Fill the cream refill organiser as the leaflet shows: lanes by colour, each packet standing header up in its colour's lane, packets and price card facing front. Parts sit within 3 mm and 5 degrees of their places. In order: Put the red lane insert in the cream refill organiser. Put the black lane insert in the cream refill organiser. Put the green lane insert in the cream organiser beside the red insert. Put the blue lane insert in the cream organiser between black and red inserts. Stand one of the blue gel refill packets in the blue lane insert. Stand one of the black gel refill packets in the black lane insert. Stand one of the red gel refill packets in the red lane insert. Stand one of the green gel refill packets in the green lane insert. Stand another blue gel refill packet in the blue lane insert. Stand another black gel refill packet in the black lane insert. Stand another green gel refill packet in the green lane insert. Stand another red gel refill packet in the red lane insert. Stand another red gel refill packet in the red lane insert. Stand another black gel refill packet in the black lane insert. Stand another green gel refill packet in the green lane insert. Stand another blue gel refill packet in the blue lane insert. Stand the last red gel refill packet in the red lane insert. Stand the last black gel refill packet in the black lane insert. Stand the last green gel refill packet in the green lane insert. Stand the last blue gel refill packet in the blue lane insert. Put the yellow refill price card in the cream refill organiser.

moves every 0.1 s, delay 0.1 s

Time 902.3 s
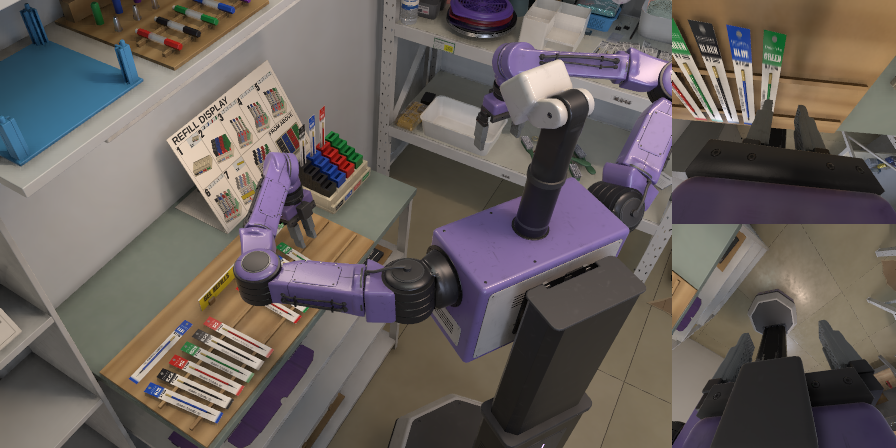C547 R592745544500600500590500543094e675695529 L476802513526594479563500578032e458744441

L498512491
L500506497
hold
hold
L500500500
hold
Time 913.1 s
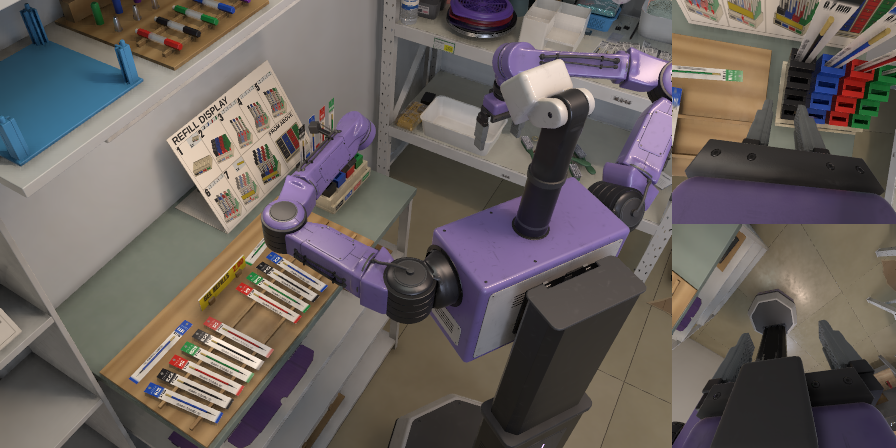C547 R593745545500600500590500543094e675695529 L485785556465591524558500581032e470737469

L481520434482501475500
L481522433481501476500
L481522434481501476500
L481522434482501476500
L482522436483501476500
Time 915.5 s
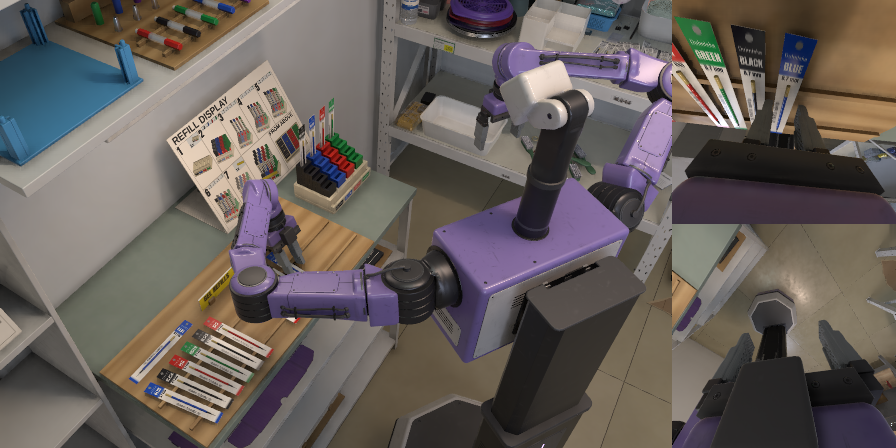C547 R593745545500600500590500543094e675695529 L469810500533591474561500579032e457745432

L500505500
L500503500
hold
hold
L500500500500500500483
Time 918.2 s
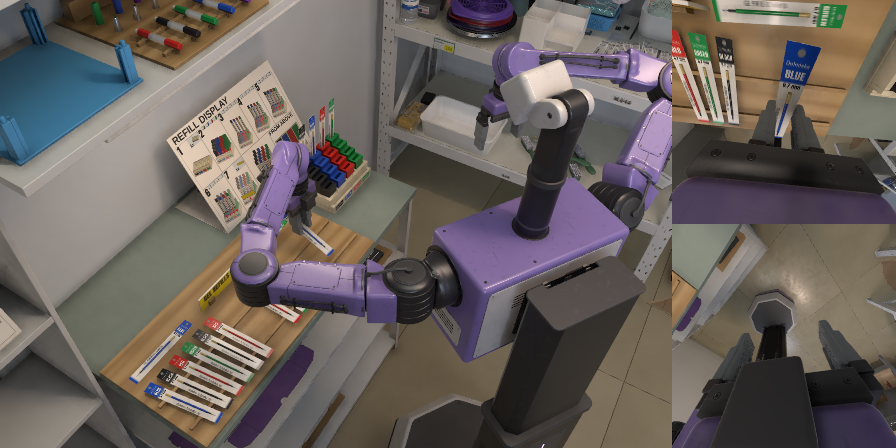C547 R593745545500600500590500543094e675695529 L475790520504600496560501580024e458740438

L515460556519498526500
L515464556519499526500
L515470556519499526500
L516473555519499526500
L516476555519499526500e524491544
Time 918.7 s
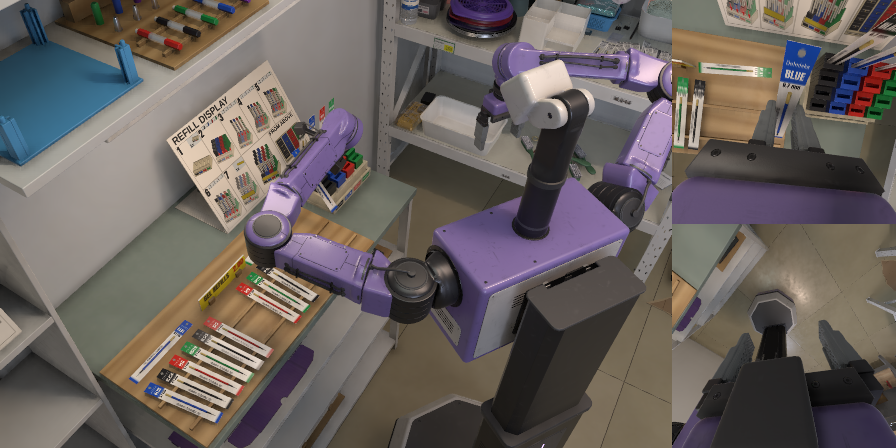C547 R593745545500600500590500543094e675695529 L482773546463589525557501582024e463733456

L516478555518499526500e528492544
L513481553518499526500
L509483551517499525500
L501489543514499521500
L494494534511499517500
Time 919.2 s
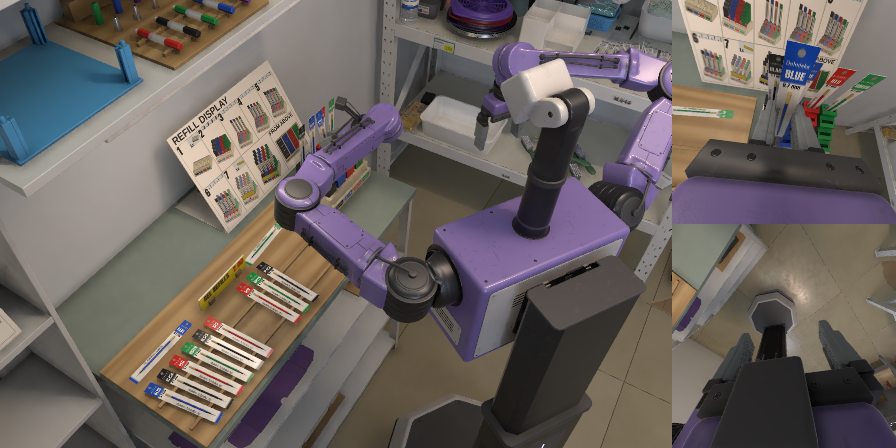C547 R593745545500600500590500543094e675695529 L488763571432557545555500583024e476728476

L489500522508500511500
L488502513505500507500
L491503506
hold
hold
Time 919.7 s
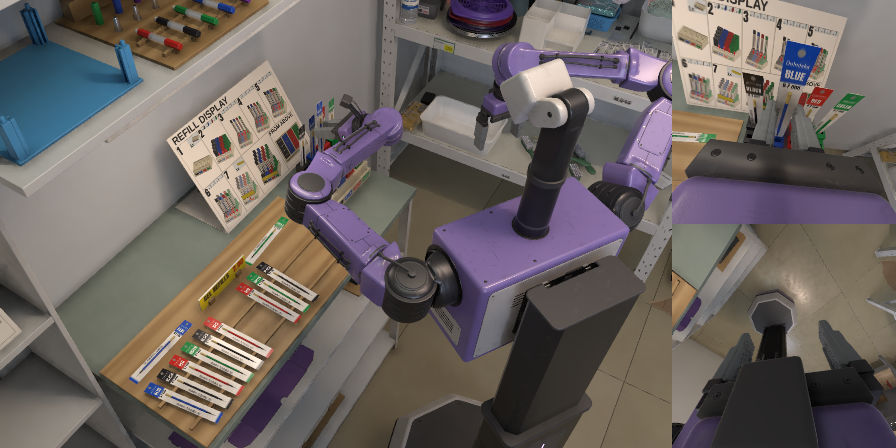C547 R592745545500600500590500543094e675695529 L485763580424542550555500584024e482730482

L499501500
hold
hold
hold
hold
hold
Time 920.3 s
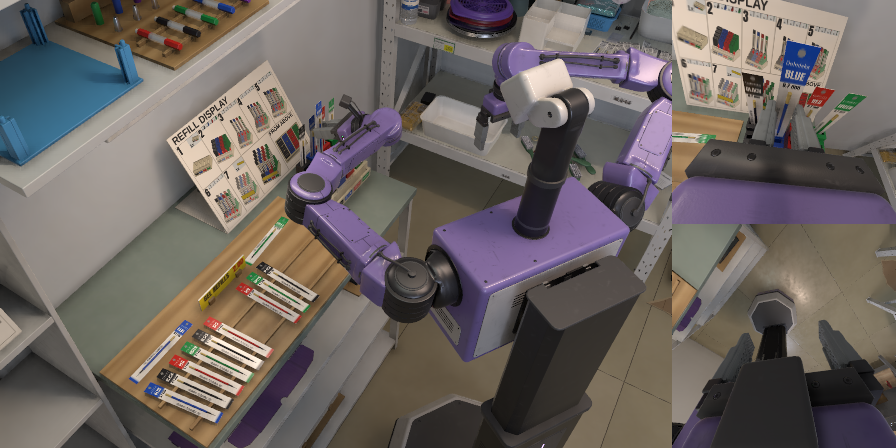C547 R593745545500600500590500543094e675695529 L484763580424542550555500584024e482730482

L501501499
L501503499
L501506499
L501507499
L501507499
L500506499
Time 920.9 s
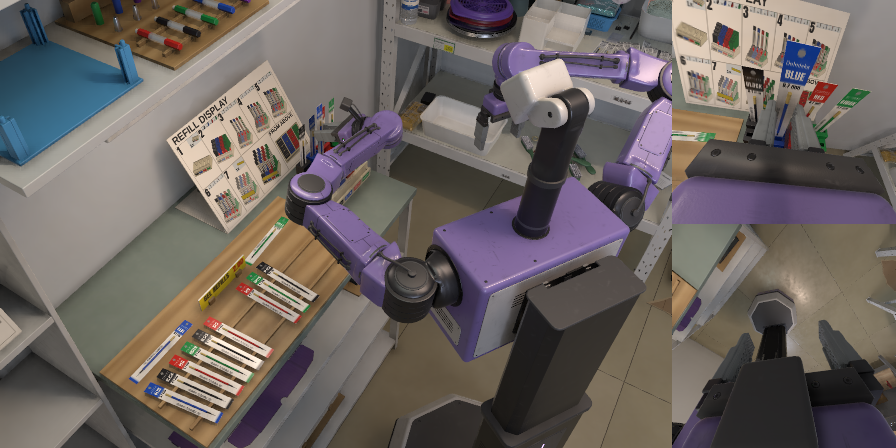C547 R593745545500600500590500543094e675695529 L485766580424542550555500584024e482731482

L500504500
L500502500
hold
hold
L500502500
L499505500
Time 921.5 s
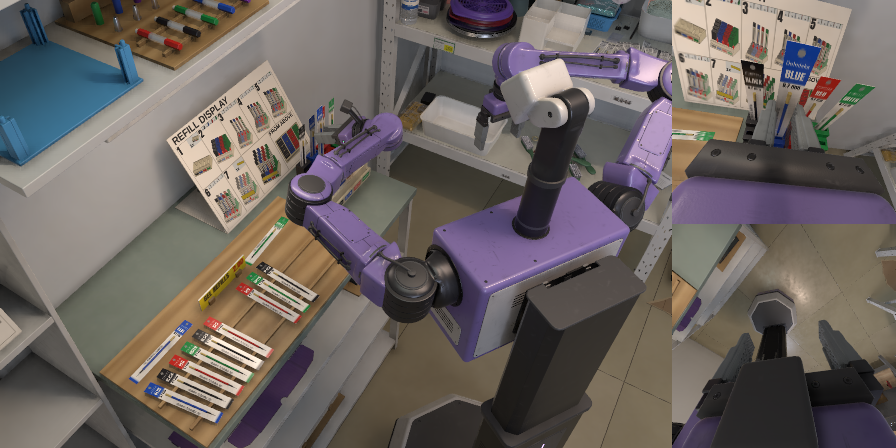C547 R593745545500600500590500543094e675695529 L485767580424542550555500584024e482732482

L499511500
L499516500
L500520500
L500522500
L500522500
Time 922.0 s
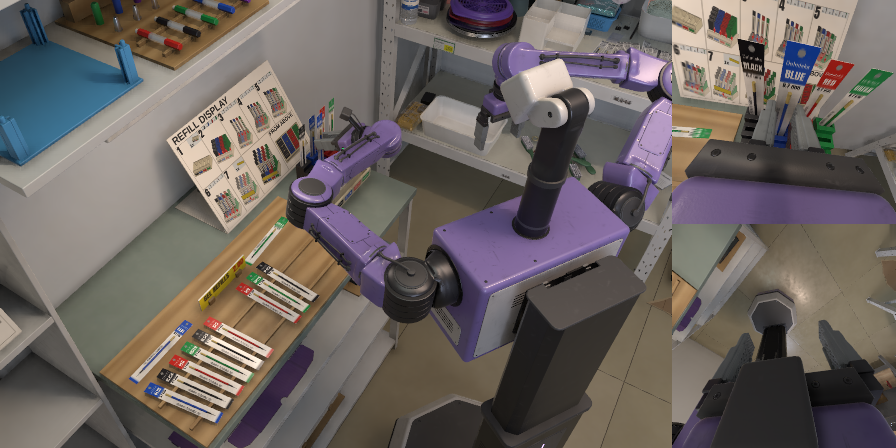C547 R593745545500600500590500543094e675695529 L484774580424542549555500584024e482734483

L500518500
L500512500
L500506500500500500510
L500502500500500500508
hold
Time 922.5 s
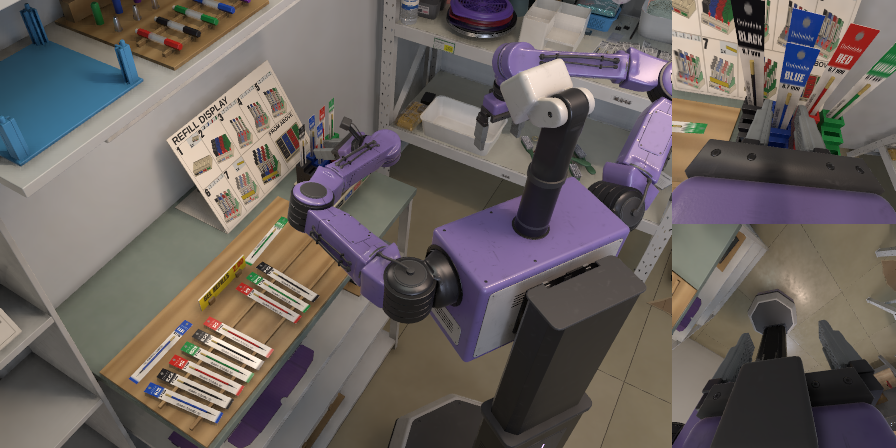C547 R593745545500600500590500543094e675695529 L484780580424542549555500584034e483738483

hold
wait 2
L503500498
L506499495
L510498491
L512498485499500498500
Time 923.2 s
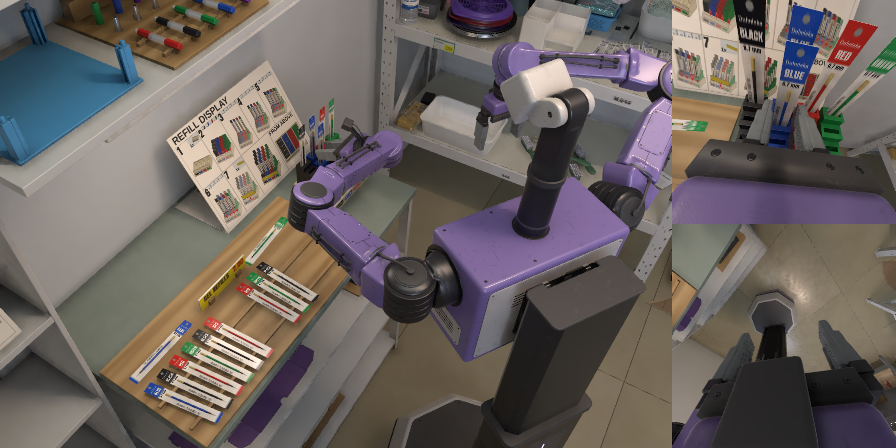C547 R593745545500600500590500543094e675695529 L486780579424542550555500584032e483738483

L510500477496501493500
L505504468492500489500
L496507460488500484500
L488510454485500479500
L483511450484501476500
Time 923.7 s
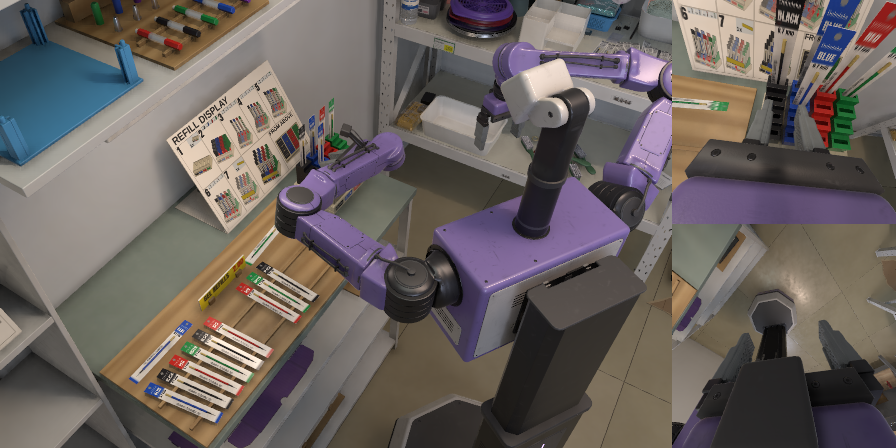C547 R593745545500600500590500543094e675695529 L488781565433559545555500583032e476735477

L481511448483501475500
L481511447483501475500
L482512446482501474500e478510451
L483513445482501474500
L482515444482501474500
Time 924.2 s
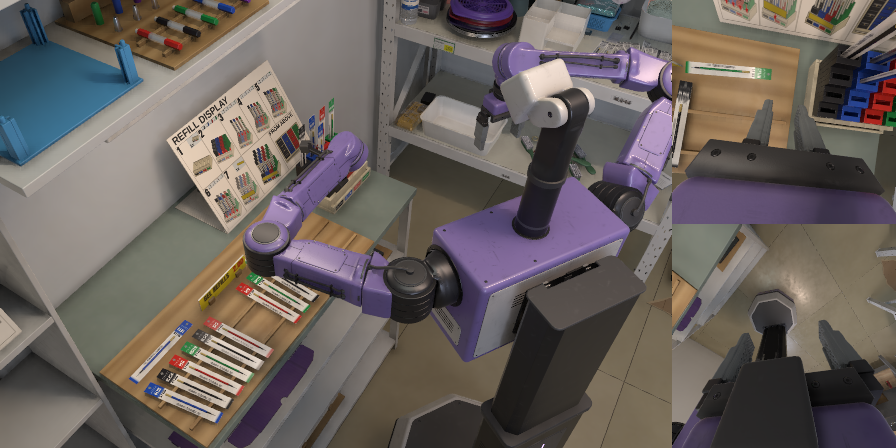C547 R593745545500600500590500543094e675695529 L480787541464590525557500582032e462738455

L481518443482501475500
L481520442482501475500
L481520442481501475500
L481521442481501475500
L482521444482500475500
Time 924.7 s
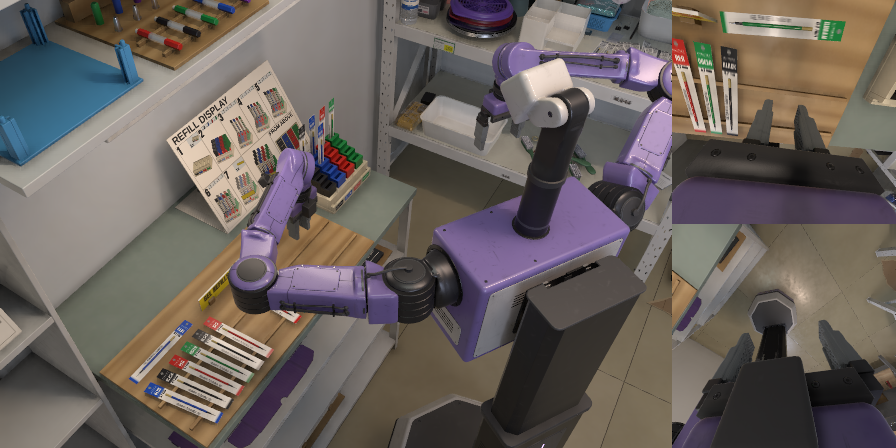C547 R593745544500600500590500543094e675695529 L471795514502600497559501581032e457740434

L483521448484500477500
L486521457487500481500
L489519468490501486500
L494515481494501492500
L497511491497500497500
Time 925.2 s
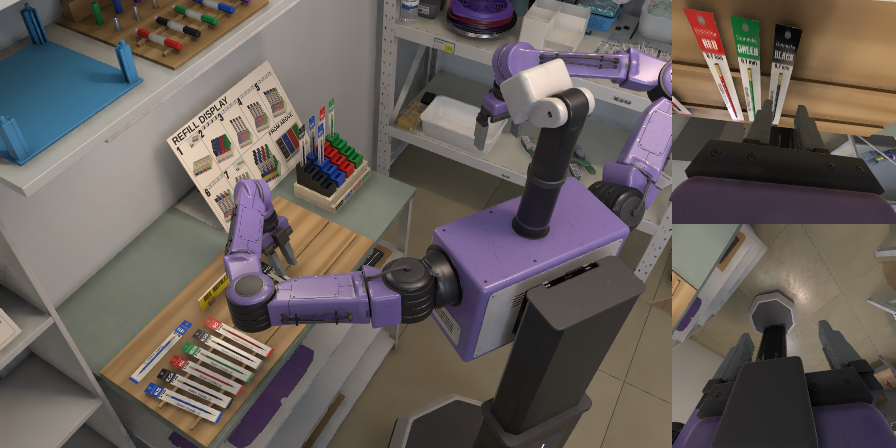C547 R592745544500600500590500543094e675695529 L464805494532592477560499580032e457741425

hold
L500502499499500500500
hold
hold
hold
hold
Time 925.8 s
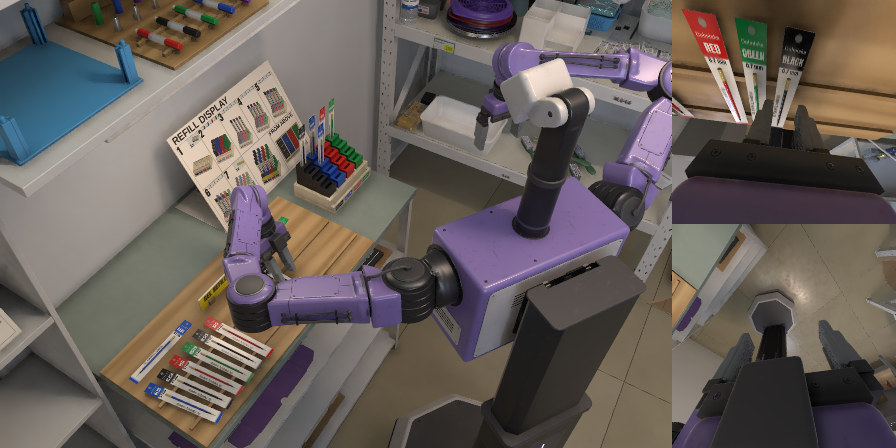C547 R593745545500600500590500543094e675695529 L464807492534591474560500580032e457742425

hold
L500501500
L500503500
L500505500
L500507500
L499509500
L499510500
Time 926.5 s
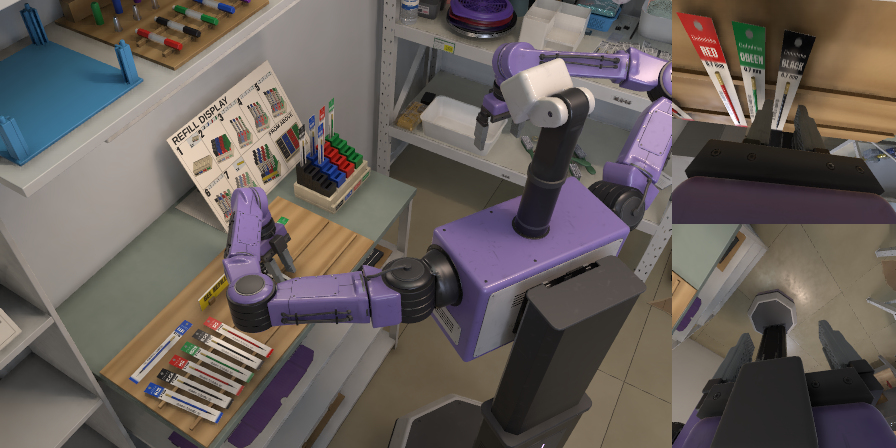C547 R593745545500600500590500543094e675695529 L464809492534591474560500580032e457742425

L500508499
L500506499
hold
L500501500
hold
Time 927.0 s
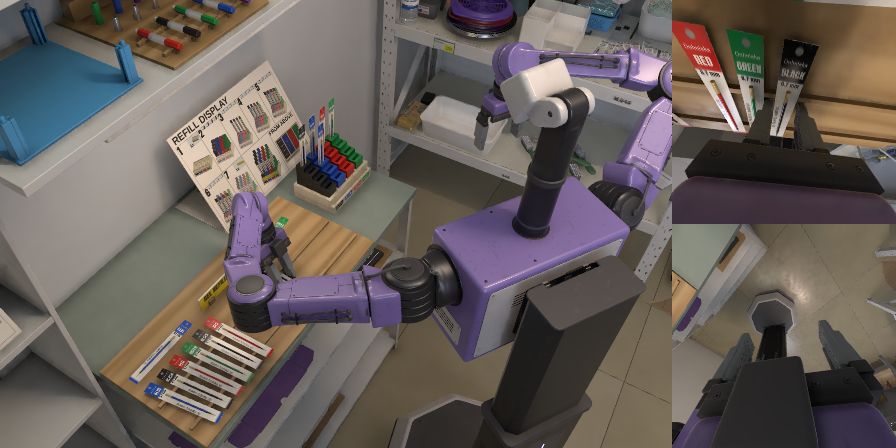C547 R593745545500600500590500543094e675695529 L464812492534591474560500580032e457743425

L500500500500500500483
hold
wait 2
L500498500
L500494500
L500489500
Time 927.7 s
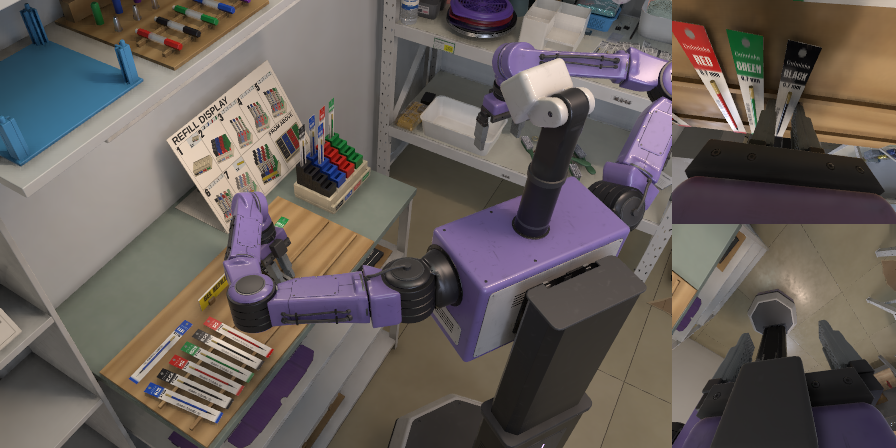C547 R593745545500600500590500543094e675695529 L464812492534591474560500580024e457743425

L500485500
L500484500
L501486500
L501490500
hold
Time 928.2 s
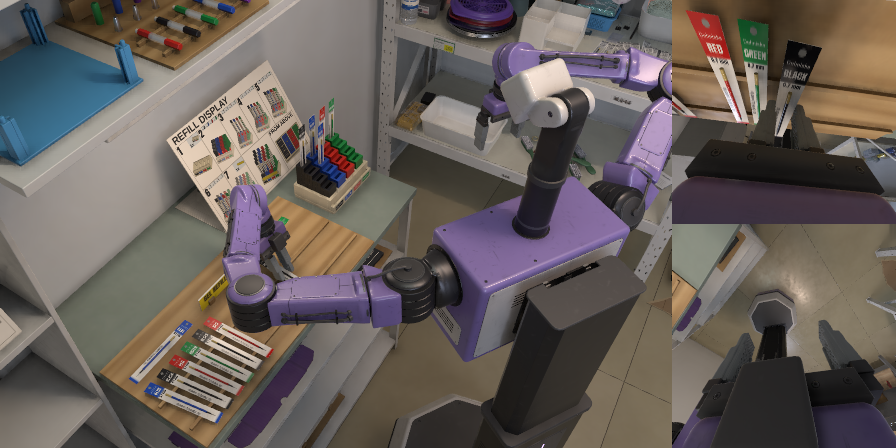C547 R593745545500600500590500543094e675695529 L464806492534591475560500580024e457741424

hold
hold
L501496505502499502500
L503491512504499505500
L506483523508500511500e500500503
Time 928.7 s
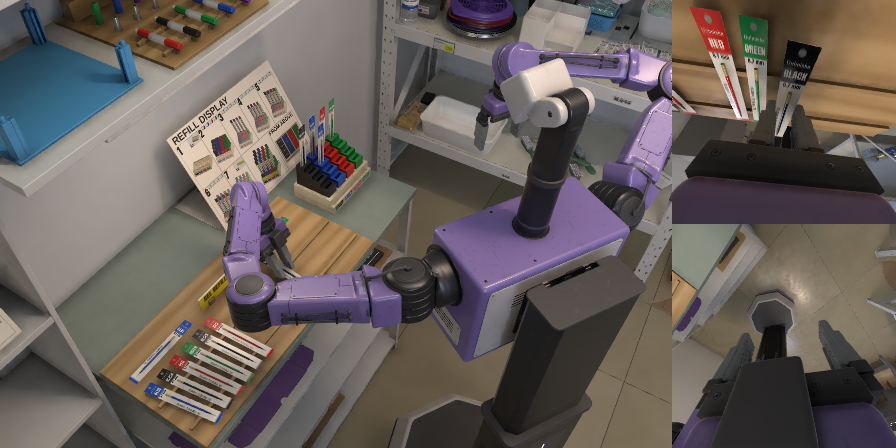C547 R592745545500600500590500543094e675695529 L464804493533591476559500581024e457741424

L510475534511500516500
L513467544515499521500
L514461551517499524500
L514459553519499525500
L515458554519499525500
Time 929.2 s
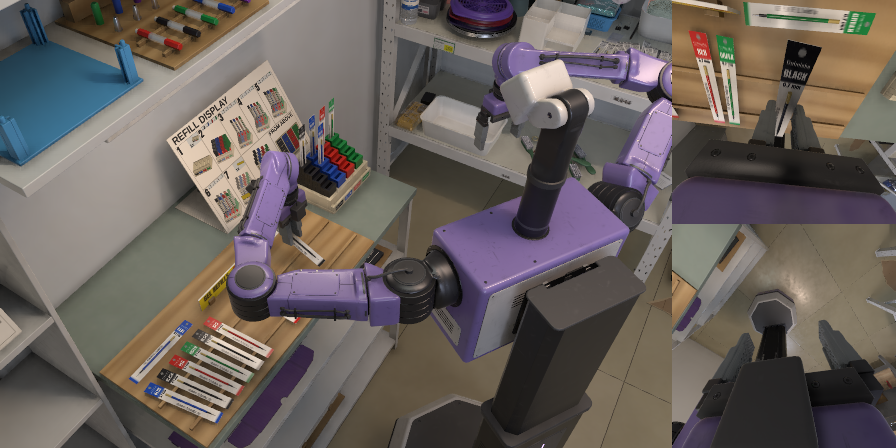C547 R593745545500600500590500543094e675695529 L469790512503600496558501581024e457739429

L515461554519499525500
L515464555519499526500
L515469555518499526500
L516473555518499527500e513491545
L516477554518499527500
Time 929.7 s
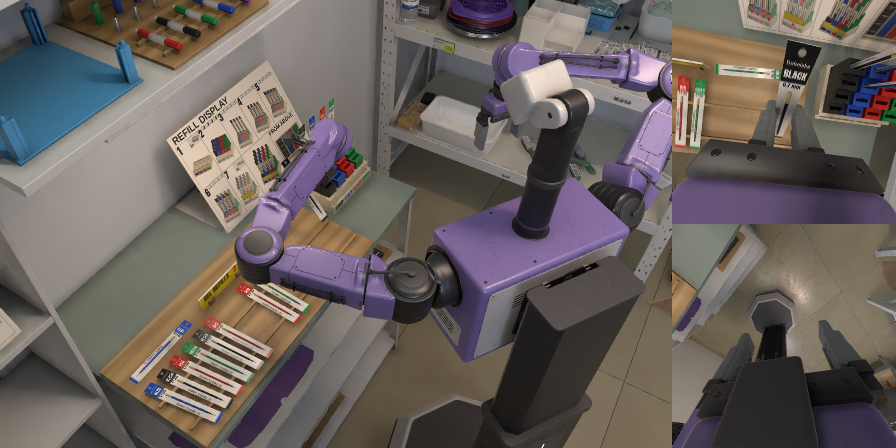C547 R593745544500600500590500543094e675695529 L476773537463589525557500583024e459733446

L515479554518499527500
L512481552518500526500
L508483549517500524500
L500489542514500521500
L494494534512500517500
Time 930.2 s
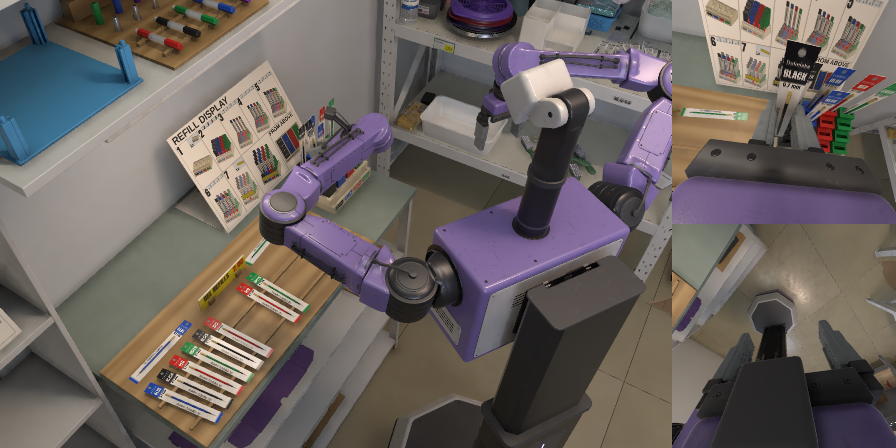C547 R593745545500600500590500543094e675695529 L482763562432557545555500583024e469729467

L489500522508500511500
L489503513504500506500
L491503505
L495502502501500501500
hold
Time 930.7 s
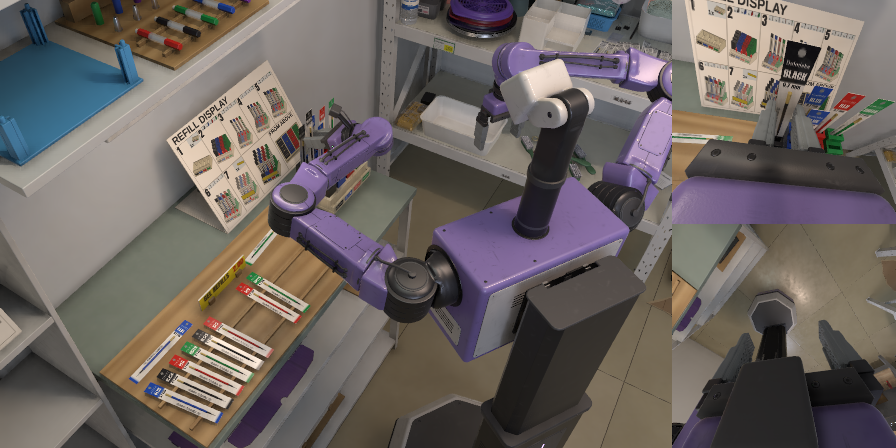C547 R592745545500600500590500543094e675695529 L478763570425543550555499583024e474730473

hold
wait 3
L500501500
L501502499
L501504499
L501505499
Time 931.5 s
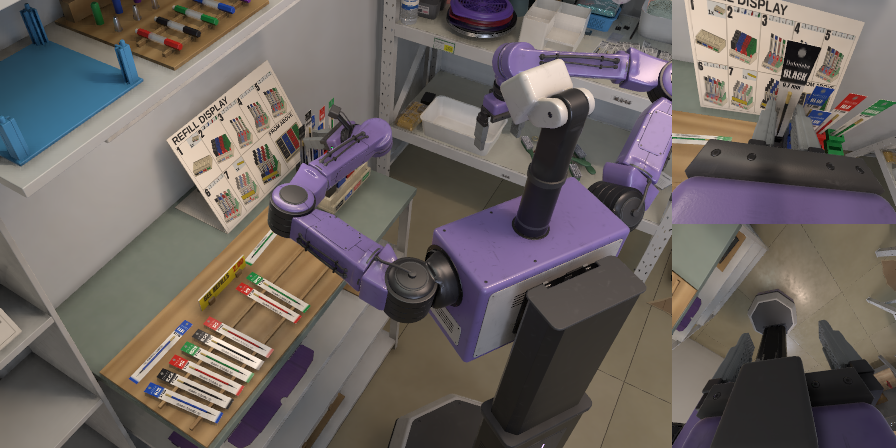C547 R593745545500600500590500543094e675695529 L478764570425542550555499583024e473730473

L500507499
L501507499
L501506499
L501504500
L500502500
